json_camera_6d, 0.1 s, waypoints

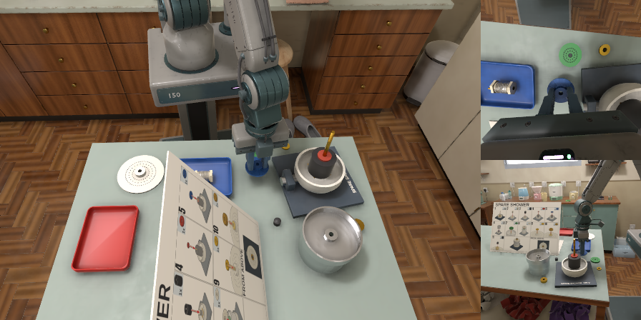R 40 7 721, -1 61 79, 98 -17 14, 23. Base. Camera 627, 1 -61 -80
{"arm": {"position": [0.040, 0.007, 0.721], "rotation": [-0.222, -0.776, 0.590, 0.975, -0.169, 0.144], "gripper": 0.023}, "base": [0.000, 0.000, 0.000]}

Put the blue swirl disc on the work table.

{"arm": {"position": [0.039, 0.025, 0.746], "rotation": [-0.224, -0.770, 0.598, 0.975, -0.168, 0.148], "gripper": 0.018}, "base": [0.000, 0.000, 0.000]}
